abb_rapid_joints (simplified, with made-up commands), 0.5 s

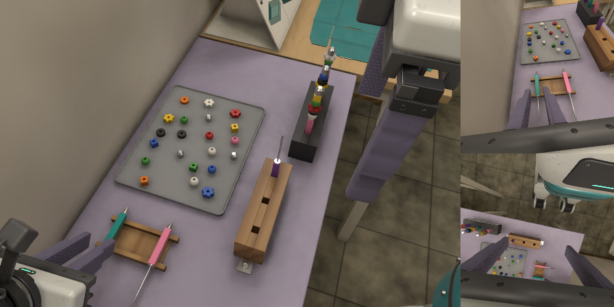R joints 122 38 -75 116 -50 107 -91, 287 -133 313, 0 0 -100, 0 100 0, 128. L joints 76 16 -80 53 -65 63 -64, 598 -38 58, 0 -71 -71, -100 0 0, 28. Torso joints 305. Base. Camera 355 151 605, 14 -59 -79, -96 -27 3
T_ROB_R: MoveAbsJ [122.2,37.7,-74.5,116.3,-49.8,107.2,-91.4], v10, fine, tool0;
T_ROB_R: g_MoveTo 128.0;
T_ROB_L: MoveAbsJ [76.3,15.7,-79.8,53.0,-64.6,63.1,-64.5], v10, fine, tool0;
T_ROB_L: g_MoveTo 27.8;
Set_torso [304.8];
Set_base [0.0,0.0,0.0];

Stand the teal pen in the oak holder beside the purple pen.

T_ROB_L: MoveAbsJ [74.2,10.8,-80.3,47.8,-65.3,61.1,-66.3], v80, fine, tool0;
Set_base [-0.1,0.0,0.0];
